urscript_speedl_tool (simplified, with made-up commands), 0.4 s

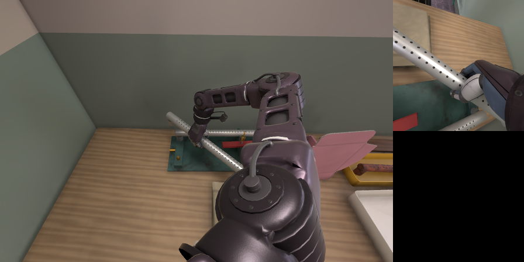R 31 587 467, 31 92 23, -65 38 -66, 10, tips 13 25 104, 19 50 105, 4 45 105, -11 46 102, -23 56 91. Base. Head -54 48. Camera 774, 0 74 67, 100 0 0

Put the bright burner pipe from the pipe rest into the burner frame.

speedl(in_tool([0.031, -0.040, 0.059, 0.01, -0.17, -0.68]), a=5)
rq_move(255)
set_thumb([0.000, 0.000, 0.000])
set_index([0.000, 0.000, 0.000])
set_middle([0.000, 0.000, 0.000])
set_ring([0.000, 0.000, 0.000])
set_little([0.000, 0.000, 0.000])
set_base([0.000, 0.000, 0.000])
set_head([0.00, 0.00])
